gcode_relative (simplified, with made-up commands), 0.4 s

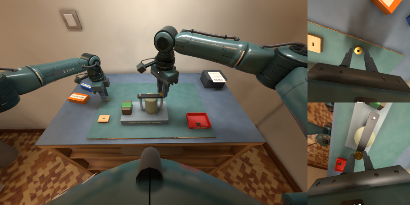R 484 -48 165, 0 0 -100, 85 53 0, 25. L 589 257 46, 0 0 -100, 99 10 0, 35. Base. Head -1 46. Camera 110 -2 495, 69 -2 -72, -2 -100 0

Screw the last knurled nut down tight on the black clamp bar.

T1 G91 G1 X-0.4 Y-0.3 Z-0.2 A0.2 B0.1 C-38.9 S0.3
